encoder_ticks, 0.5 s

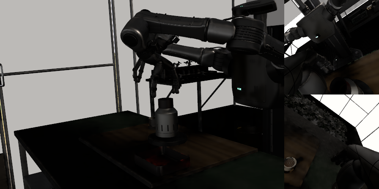R joints 91 62 -55 112 -104 93 -112, 559 -131 205, 0 0 -100, 100 0 0, 104, tips 9 -10 133, 25 112 135, 7 113 135, -11 113 131. L joints 99 46 -73 66 139 -115 -105, 633 178 188, 0 0 -100, 93 36 0, 85, tips 10 -1 134, 26 -101 136, 6 -102 135, -11 -43 71. Torso joints 542. Camera 1082 1141 351, -35 -92 -16, -93 36 -6
3085,2753,1418,3325,860,3111,777,104,9,-10,133,25,112,135,7,113,135,-11,113,131,3172,2570,1220,2804,3625,741,856,85,10,-1,134,26,-101,136,6,-102,135,-11,-43,71,542

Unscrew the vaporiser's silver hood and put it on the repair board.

3085,2754,1418,3324,860,3111,776,104,9,-10,133,25,112,135,7,113,135,-11,113,131,3179,2569,1205,2801,3629,740,843,85,9,-1,134,26,-101,136,6,-102,135,-11,-43,71,542
